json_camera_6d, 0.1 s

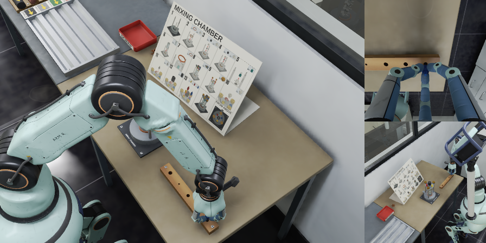R 76 279 1260, 1 59 81, 8 80 -59, 10, tips 0 -12 146, 11 6 147, -12 7 146. Base. Camera 1235, -1 -59 -81
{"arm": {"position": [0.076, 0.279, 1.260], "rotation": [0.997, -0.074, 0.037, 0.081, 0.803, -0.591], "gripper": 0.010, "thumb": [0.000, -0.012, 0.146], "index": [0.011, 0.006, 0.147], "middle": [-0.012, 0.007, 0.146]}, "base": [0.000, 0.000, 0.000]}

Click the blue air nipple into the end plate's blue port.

{"arm": {"position": [0.065, 0.248, 1.252], "rotation": [0.996, -0.081, 0.042, 0.090, 0.802, -0.591], "gripper": 0.000, "thumb": [0.000, -0.003, 0.142], "index": [0.000, 0.000, 0.140], "middle": [-0.001, 0.001, 0.140]}, "base": [0.000, 0.000, 0.000]}
